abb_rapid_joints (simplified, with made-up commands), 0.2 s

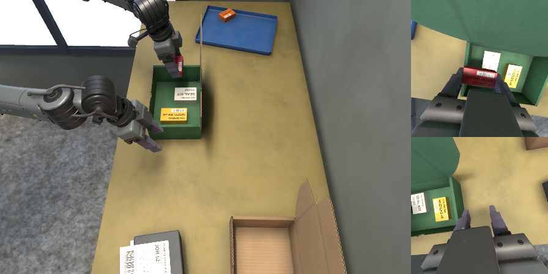R joints 11 -3 -19 91 -27 -74 14, 536 -15 120, 39 26 -88, 55 -83 0, 46. L joints -5 7 -6 114 -20 -98 59, 423 237 120, 20 14 -97, 54 -84 -1, 69. Torso joints 561. Base. Camera 863 -280 800, -28 43 -86, 84 54 0
T_ROB_R: MoveAbsJ [11.5,-2.9,-19.0,90.8,-27.5,-73.6,14.2], v10, fine, tool0;
T_ROB_R: g_MoveTo 46.1;
T_ROB_L: MoveAbsJ [-5.4,7.1,-6.0,114.1,-19.7,-98.0,58.9], v10, fine, tool0;
T_ROB_L: g_MoveTo 69.4;
Set_torso [561.4];
Set_base [0.0,0.0,0.0];

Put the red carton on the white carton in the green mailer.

T_ROB_R: MoveAbsJ [11.3,-2.9,-19.0,90.9,-27.5,-73.6,14.2], v10, fine, tool0;
T_ROB_L: MoveAbsJ [-0.9,9.0,-11.4,106.6,-18.3,-94.4,63.5], v300, fine, tool0;
T_ROB_L: g_MoveTo 66.9;
Set_base [0.1,0.1,0.0];
